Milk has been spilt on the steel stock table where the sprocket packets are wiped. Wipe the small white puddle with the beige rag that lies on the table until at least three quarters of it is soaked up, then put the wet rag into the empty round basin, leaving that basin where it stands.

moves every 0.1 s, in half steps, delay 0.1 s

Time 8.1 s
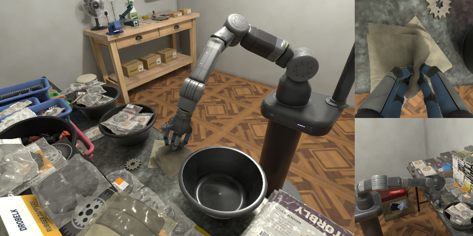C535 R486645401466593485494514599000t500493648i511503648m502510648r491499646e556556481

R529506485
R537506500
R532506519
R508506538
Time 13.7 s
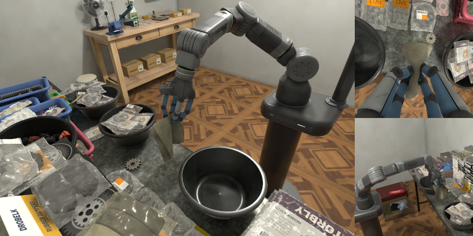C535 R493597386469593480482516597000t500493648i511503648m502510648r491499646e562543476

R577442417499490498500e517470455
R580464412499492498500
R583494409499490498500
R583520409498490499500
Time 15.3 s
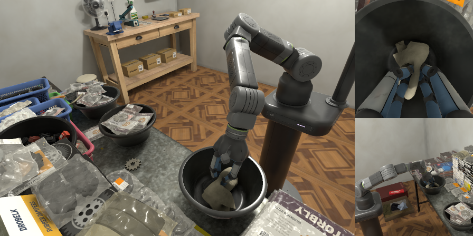C535 R525635350475593472465518592000t500493648i511503648m502510648r492499646e557551454

hold
hold
hold
hold
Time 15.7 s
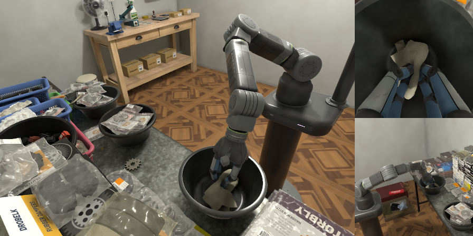C535 R526635350475593472465518592000t500493648i511503648m502510648r492499646e556552454

R500496500t500533474i455497461m498458462r539501465
R500494500t500515487i473497478m498475479r522501481
R500492500t500484499i508497495m498510496r487501498e504492499
R500492500t500465500i530497499m498530500r468501501e504492499
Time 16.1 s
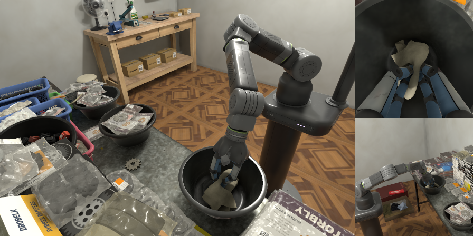C535 R526634350475593472465518592008t500487646i512502644m501511644r488498643e557551454

R500488500t500460500i537497500m498538501r461502502e504492499
R500482500i533498502m499534502r466501502
R500468500t500488499i516499500m500517500r484501500
R500450500t500498500m500506500r495500500
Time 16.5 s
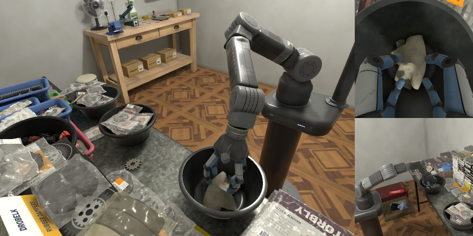C535 R526631350475593472465518592078t500452646i546500646m500547647r453500646e558550454

R500430500i501500500
R500414500
R500402500
R500394500m500499500e522468504
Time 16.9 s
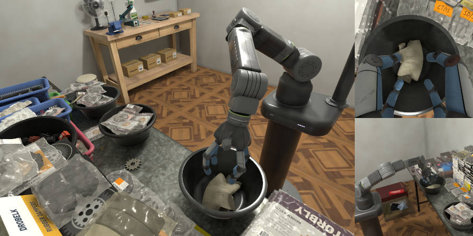C535 R525616350475593472465518592079t500453647i547500646m500548647r453500646e560546456

R500398500e523468500
R500408500
R500426500
R500440500
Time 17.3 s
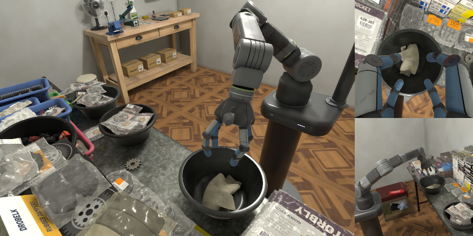C535 R526599350475593472465518592078t500453647i547500646m500547647r453500646e564541456

R500464500
hold
hold
hold
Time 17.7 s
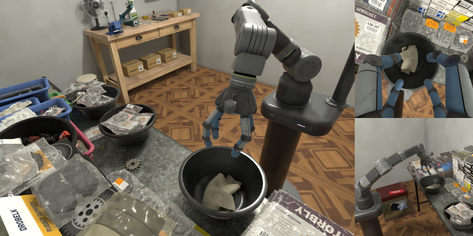C535 R526595350475593472465518592078t500453647i547500646m500547647r453500646e564540456

hold
hold
hold
hold
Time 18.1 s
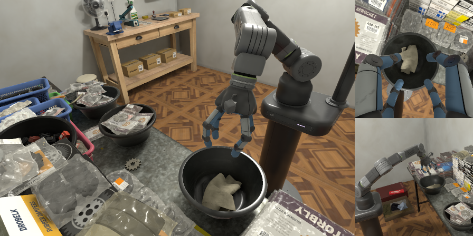C535 R526595350475593472465518592078t500453647i547500646m500547647r453500646e564540456

hold
hold
hold
hold
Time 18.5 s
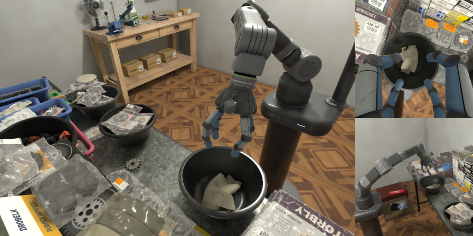C535 R526595350475593472465518592078t500453647i547500646m500547647r453500646e564540456

hold
hold
hold
hold
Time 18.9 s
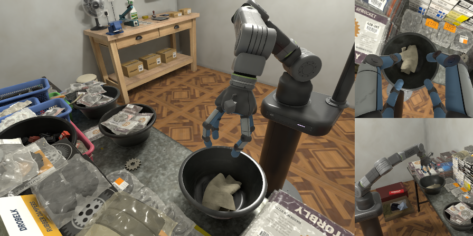C535 R526595350475593472465518592078t500453647i547500646m500547647r453500646e564540456

done
